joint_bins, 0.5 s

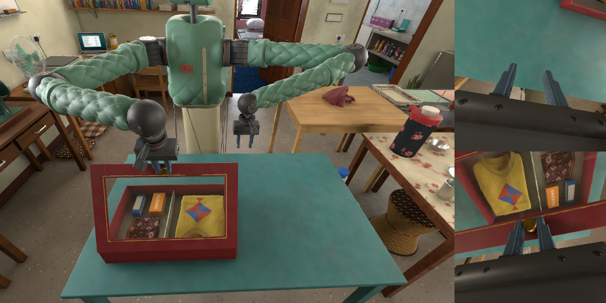R joints 90 28 -83 87 -82 101 -119, 829 -58 343, -17 0 -98, 0 -100 0, 22. L joints 106 59 -118 136 85 -74 75, 538 237 214, 0 0 -100, 0 -100 0, 45. Torso joints 727. Base. Camera 1319 102 813, -77 6 -63, 5 100 3

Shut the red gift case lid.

121 141 122 165 119 113 149 39 128 128 128 128 128 128 128 104 128 128 128 128
